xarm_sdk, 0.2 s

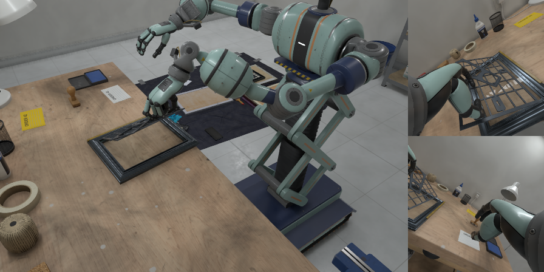R 572 -322 168, 43 -1 -90, 90 -3 43, 41, tips 13 37 124, 21 93 125, 3 93 125, -12 94 122. L 703 -3 112, -3 -2 -100, -100 -7 4, 22, tips 17 -21 107, 18 -71 109, 6 -46 63, -10 -43 56. Camera 1043 738 682, -43 -65 -62, -83 55 0
right.set_servo_cartesian([571.7, -321.6, 167.9, 154.7, -0.1, 87.9])
right.set_gripper_position(362)
right.move_thumb(12.9, 37.2, 124.3)
right.move_index(20.8, 93.1, 125.3)
right.move_middle(3.5, 93.2, 125.1)
right.move_ring(-12.3, 93.9, 121.8)
left.set_servo_cartesian([702.6, -2.6, 112.4, 177.9, -1.1, -85.7])
left.set_gripper_position(194)
left.move_thumb(16.6, -21.1, 107.2)
left.move_index(18.0, -70.6, 108.7)
left.move_middle(6.2, -45.5, 62.8)
left.move_ring(-10.0, -43.4, 55.9)

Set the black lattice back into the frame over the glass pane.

right.set_servo_cartesian([571.5, -321.3, 167.9, 154.7, -0.2, 88.1])
right.set_gripper_position(361)
right.move_thumb(13.0, 38.2, 124.9)
right.move_index(20.7, 93.2, 125.3)
right.move_ring(-13.1, 94.0, 122.0)
left.set_servo_cartesian([701.0, -18.2, 109.4, 177.9, -1.1, -85.2])
left.set_gripper_position(58)
left.move_thumb(17.5, -36.1, 102.1)
left.move_index(20.0, -54.8, 101.6)
left.move_middle(6.2, -45.0, 63.2)
left.move_ring(-10.0, -42.9, 56.3)
